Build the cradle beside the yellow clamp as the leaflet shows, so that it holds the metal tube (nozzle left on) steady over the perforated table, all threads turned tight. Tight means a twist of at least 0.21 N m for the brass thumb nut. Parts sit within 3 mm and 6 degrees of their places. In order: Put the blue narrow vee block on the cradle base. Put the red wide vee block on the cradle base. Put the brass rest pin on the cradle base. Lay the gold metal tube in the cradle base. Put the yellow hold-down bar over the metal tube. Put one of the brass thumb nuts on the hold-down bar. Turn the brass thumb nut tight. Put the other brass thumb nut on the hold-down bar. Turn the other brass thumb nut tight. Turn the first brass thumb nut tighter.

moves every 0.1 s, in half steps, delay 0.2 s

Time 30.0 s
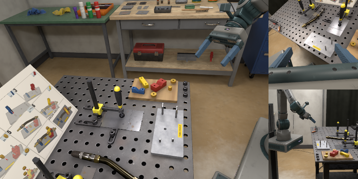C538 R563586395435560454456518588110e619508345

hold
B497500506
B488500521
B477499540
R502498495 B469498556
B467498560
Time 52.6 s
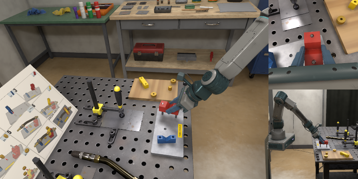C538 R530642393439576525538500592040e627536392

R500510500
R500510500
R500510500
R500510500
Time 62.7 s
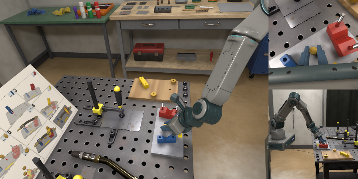C538 R523651376451577541564500577019e598538385

hold
R500498500
R510486493
R518468484500500500508
R507452470500498500500
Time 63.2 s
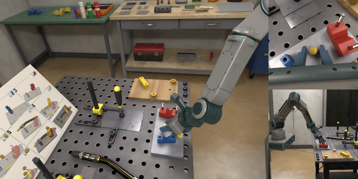C538 R523651376451577541564500577033e598538384

R480448461499494497500
R442464453498488495500
R414482447498484495500
R401496443498482495500e439528495
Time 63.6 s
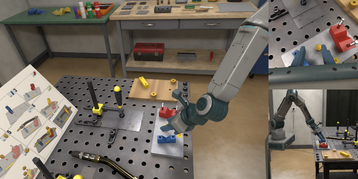C538 R522642370450577539562500579041e602530377

R400498440495482496500e435536498
R400498440495482496500e434538495
R399498442498482495500e434538491
R399500442498482495500e433542488
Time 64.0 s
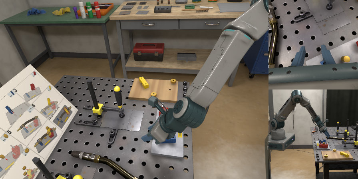C538 R504641359449580532552499585041e590534374

R401498441497482497500e436546487
R406500445497482497500
R412502452497484497500
R432512470497490497500
